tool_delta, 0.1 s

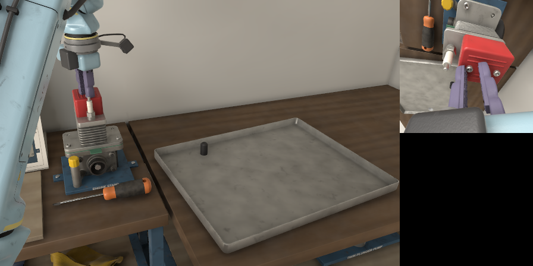R -225 300 722, 0 100 0, -73 0 69, 16. Base. Camera 507, 1 48 88, 100 -3 0

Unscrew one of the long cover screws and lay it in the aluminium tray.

R501500500500500512507 B500500500
